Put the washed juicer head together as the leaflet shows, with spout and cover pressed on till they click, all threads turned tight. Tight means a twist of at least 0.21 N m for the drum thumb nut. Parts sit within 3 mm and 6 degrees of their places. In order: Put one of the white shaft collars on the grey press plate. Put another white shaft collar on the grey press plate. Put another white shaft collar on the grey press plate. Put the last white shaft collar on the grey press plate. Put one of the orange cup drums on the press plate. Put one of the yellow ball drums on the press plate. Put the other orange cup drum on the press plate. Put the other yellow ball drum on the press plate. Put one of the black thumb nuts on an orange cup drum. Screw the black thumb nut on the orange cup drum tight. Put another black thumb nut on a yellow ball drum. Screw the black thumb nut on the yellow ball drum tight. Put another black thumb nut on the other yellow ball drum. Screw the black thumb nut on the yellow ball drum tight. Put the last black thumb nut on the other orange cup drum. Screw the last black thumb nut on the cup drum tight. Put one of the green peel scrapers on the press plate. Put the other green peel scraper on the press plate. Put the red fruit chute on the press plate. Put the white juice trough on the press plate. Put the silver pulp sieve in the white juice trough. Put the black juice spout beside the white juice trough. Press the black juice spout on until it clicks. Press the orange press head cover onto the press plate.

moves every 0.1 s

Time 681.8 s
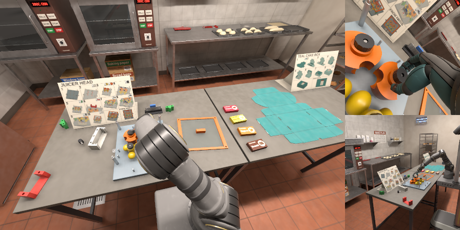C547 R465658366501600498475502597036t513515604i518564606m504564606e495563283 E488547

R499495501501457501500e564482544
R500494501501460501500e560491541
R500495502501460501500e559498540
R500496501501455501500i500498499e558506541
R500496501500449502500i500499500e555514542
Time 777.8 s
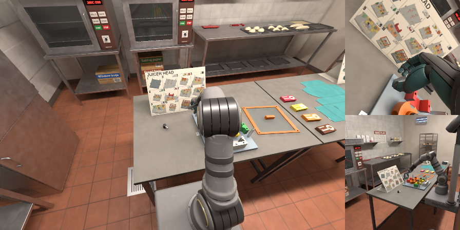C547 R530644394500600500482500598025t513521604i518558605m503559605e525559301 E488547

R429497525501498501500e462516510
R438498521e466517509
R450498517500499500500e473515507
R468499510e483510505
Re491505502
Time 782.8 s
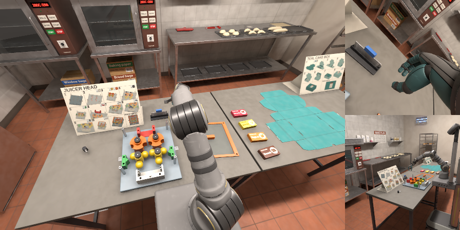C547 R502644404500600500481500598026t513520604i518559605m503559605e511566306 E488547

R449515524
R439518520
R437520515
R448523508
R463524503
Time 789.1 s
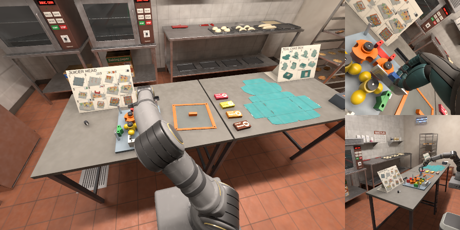C547 R465633386502600502479498598008t513528604i517548605m503549605e494566288 E488547

hold
hold
hold
hold
R489500494
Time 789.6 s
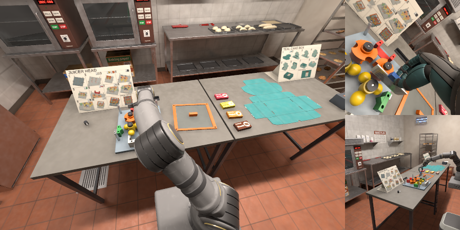C547 R465633386502600502479498598008t513528604i517548605m503549605e494566287 E488547

R477501486499500499500m500498500
R465502470
R462504456498499498500
R472508444
R484514440
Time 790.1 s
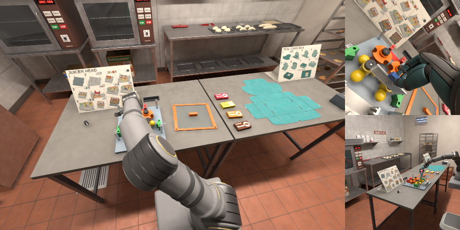C547 R453635372503600501478500598008t513528604i517548605m503549605e490566279 E488547

R496521450499500499500
R501526466
R503521482
hold
hold
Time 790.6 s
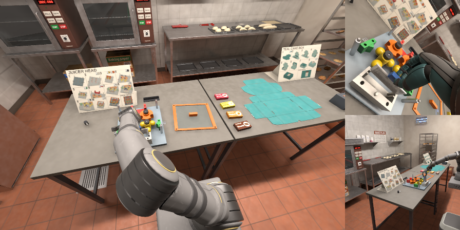C547 R452643360504600500478501598008t513528604i517548605m503549605e490565270 E488547

R502501500499500500500
hold
R501499501
hold
hold
R500500501501500498500
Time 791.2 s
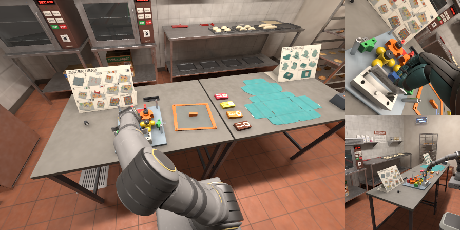C547 R452643360504600499478502598008t513528604i517548605m503549605e490565270 E488547

R500502500502501497500
R500505500502501497500m501497498
R501508500
R501512500501500499500
R501517501
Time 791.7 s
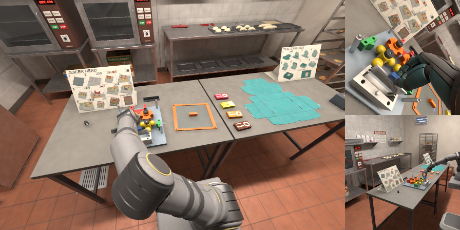C547 R452645360507600501479500598008t513528604i517548605m504549605e488567269 E488547

R501523501
R501527501
R501526500
R501521500
R501513500
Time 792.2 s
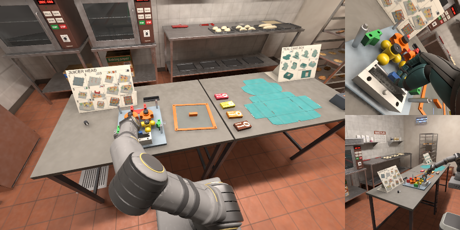C547 R452654360508600502479500598008t513528604i517548605m504549605e485570271 E488547

hold
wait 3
R501499501t500505499i500497499m500499500
R501498501t499500500i500499500m500499500
Rt500499500i500501500m500501500
R502497501t500499500i500502500m500502500
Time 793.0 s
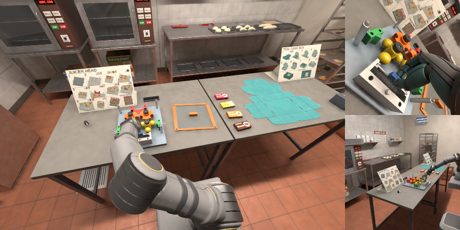C547 R452656360508600502479500598010t513527605i518549605m504549605e484571271 E488547

R503489502t500498500i500503500m500503500
R506480505500498501500t500501500i500499500m500500499
R514477515499494502500t500496500i500505500m500505500
R520478527498489503500t500490500i500511500m500511500
R515483539498485504500
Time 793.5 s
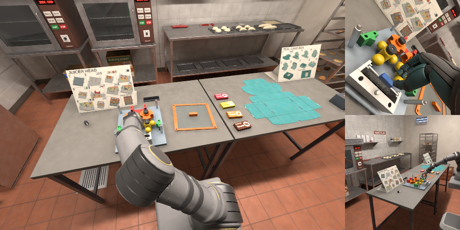C547 R455650364506600501474500597019t512523605i518554605m504555605e489566275 E488547

R502487545498484505500i500508500
R489490540499485505500e515503543
R482492531500487505500
R485495519
R491497510500495502500
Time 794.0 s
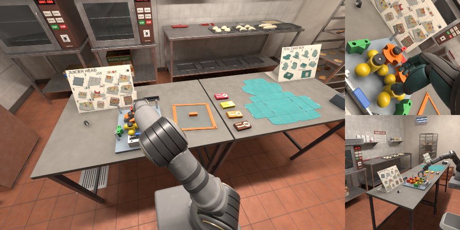C547 R452646377501600500457500590034t512516605i518562605m504562605e496565290 E488547

hold
hold
hold
hold
B501502500
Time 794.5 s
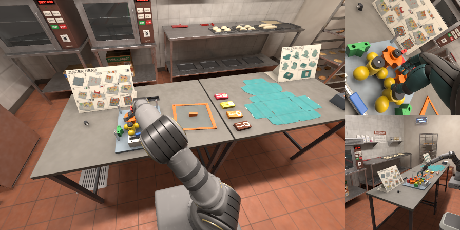C547 R451646378500600500455500589034t512516605i518562605m504562605e496566292 E488547

B505507500
B509516500
B514525500
B519533500
B524540500
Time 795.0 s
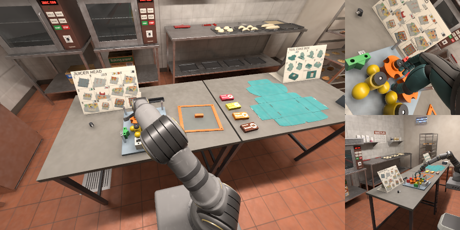C547 R451646378500600500455500589034t512516605i518562605m504562605e498566291 E488547

B527546501
B530552501
B533556500
B535559500
B536561500
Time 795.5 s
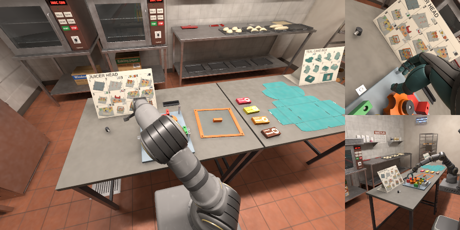C547 R451646378500600500455500589034t512516605i518562605m504562605e499566290 E488547

B536562500
B535561500
B534559501
B533556501
B531552500
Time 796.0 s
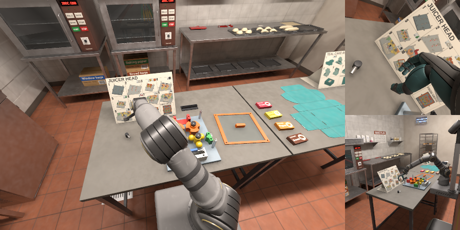C547 R451646378500600500455500589034t512516605i518562605m504562605e499566291 E488547

B528547500
B524541500
B519533500
B514525500
B510517500
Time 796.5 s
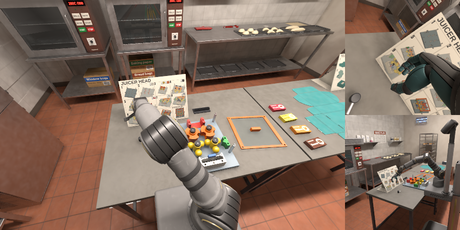C547 R452646378500600500455500589034t512516605i518562605m504562605e498566291 E488547

B505509500
hold
hold
hold
hold
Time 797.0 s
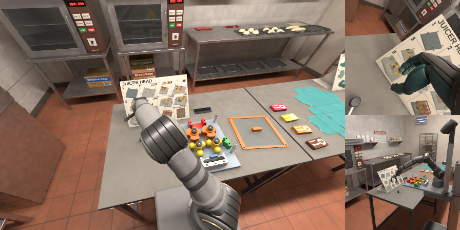C547 R451646378500600500455500589034t512516605i518562605m504562605e496566292 E488547

hold
hold
R501502498500493500500
R502504496500487500500
R502506494500480500500
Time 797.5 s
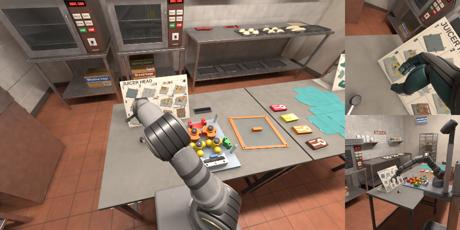C547 R451647377500600500448500586034t512516605i518562605m504562605e498565293 E488547

R502506493500477500500
R502507493500475500500
R502506493500474501500
R502507493500474501500
R502506493500474501500
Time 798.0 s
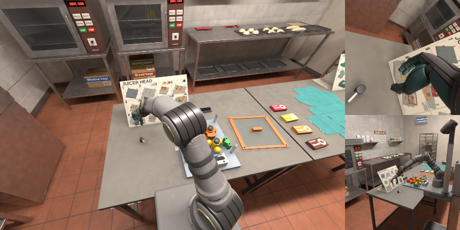C547 R452650374500600500423500564034t512516605i518562605m504562605e507564301 E488547

R502507492500474501500
R502507492500474500500
R502507492500474500500
R502507493500474500500
R502507493500474500500
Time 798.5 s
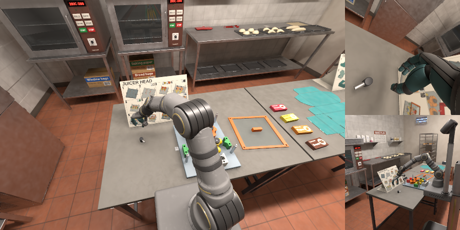C547 R452653371500600501406500533034t512516605i518562605m504562605e513566307 E488547

R502508493499474500500
R502508492499474500500
R502508492500474501500e500513513
R502508492500474501500e499513512
R502508492500474501500
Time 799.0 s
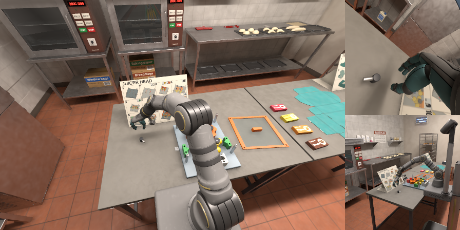C547 R452656368500600500400500498034t512516605i518562605m504562605e515571313 E488547

R502508492500474500500
R502507492500474500500
R502507493500474500500
R502507493500474500500
R502508492500475500500
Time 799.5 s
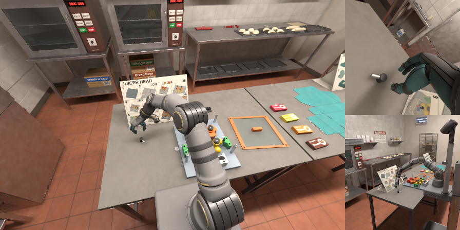C547 R453659365500600501407500463034t512516605i518562605m504562605e514577318 E488547

R502508492500475500500
R502508492500475500500
R502509492500475500500
R501515493500478500500
R501519495499483500500
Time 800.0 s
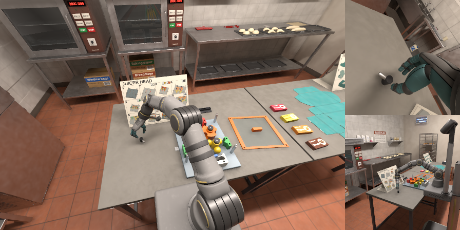C547 R453664362500600500424500435034t512516605i518562605m504562605e511584321 E488547

R501517497499489500500
hold
hold
hold
hold
R501506499500499500500t500504500i500497500m500498500
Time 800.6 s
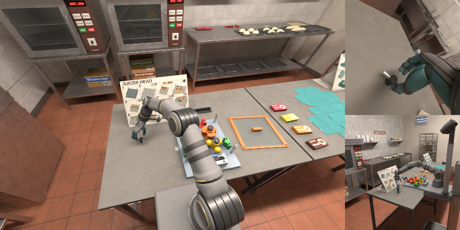C547 R453667361500600500429499430034t512516605i518562605m504562605e510588323 E488547

R500512499500498499500t500506500i500495500m500496500
R500517499t500506500i500495500m500496500
R500518499t500505500i500495500m500496500
R501513500t500505500i500495500m500496500
Rt500504500i500495500m500496500
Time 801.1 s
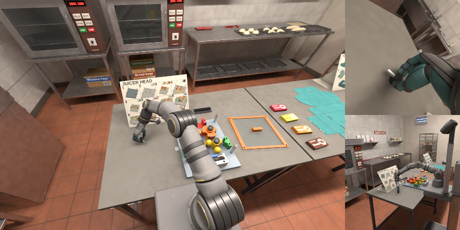C547 R453673361500600500430500429020t513523605i518556605m504557605e509592324 E488547

Rt500504500i500495500m500496500
Rt500499500i500499500m500496500
R501500500m500495500
Rt501505499i500496499m499500500
Rt501511497i500494498m500500499
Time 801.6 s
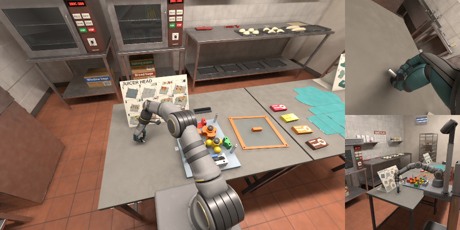C547 R453673361500600500430500429017t513523605i518553606m504552605e509592324 E488547

R501498500t501510498i500495499m500501500
R501492500m500499500
R501485500t501509498i499494498m500498499
R501480500
R501480500
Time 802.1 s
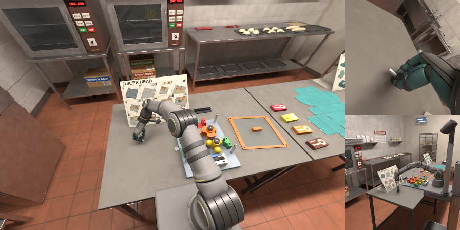C547 R453670361500600500430500429015t513525605i518553605m503554605e509590323 E488547

R500485500i500493498
hold
R500496500
Rt500509497
hold
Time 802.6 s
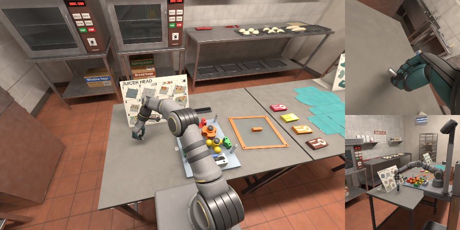C547 R453666361500600500430500429015t512526605i518553605m503554605e510588323 E488547

R501499500m500497499
R503499499t501510498i499492498
R513496495500502501500
R525492490500504501500
R541486483500507500500t502511497
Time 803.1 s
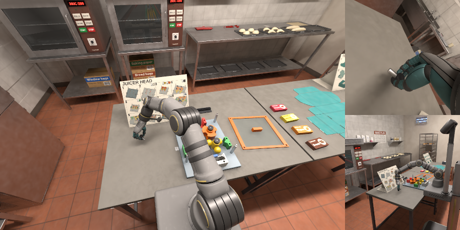C547 R456666360500600500429500430015t512525605i518553606m503554605e512585322 E488547

R553482478500509500500
R561479474500511500500e534448470
R565478472500512500500i500492497
R566478471500512500500
R567478471500512500500
